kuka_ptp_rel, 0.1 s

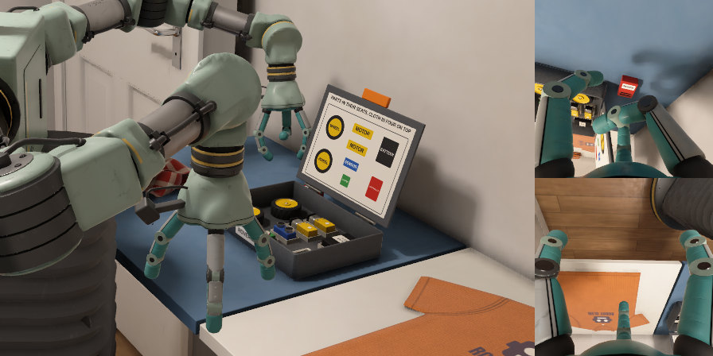R joints 109 72 -92 125 -119 124 101, 360 -350 981, 0 0 -100, 0 100 0, 142, tips 0 -82 147, 71 41 147, -71 41 147. L joints 104 60 -118 75 -90 81 61, 546 441 865, 10 -21 -97, 26 95 -18, 53, tips 0 -28 102, 32 -19 147, -32 -18 147. Torso joints 294. Base. Camera 309 -1290 1494, 11 92 -37, 99 -9 6

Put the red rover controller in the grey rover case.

L: PTP_REL {A1 -1.08, A2 -0.83, A3 0.58, A4 -2.31, A5 0.79, A6 -0.44, A7 2.14}
